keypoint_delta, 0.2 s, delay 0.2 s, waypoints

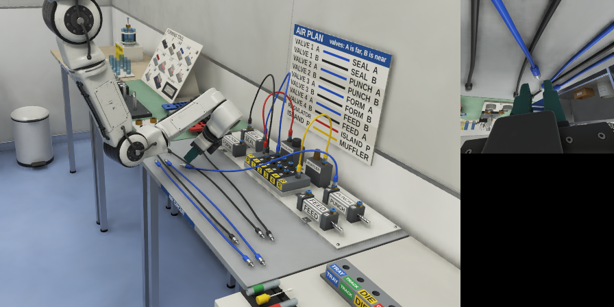R -93 713 1504, -52 79 33, -44 9 -89, 20. Base. Camera 1615, 2 42 91, 100 -5 0

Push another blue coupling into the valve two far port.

R492526516490501488493497486 B500501500
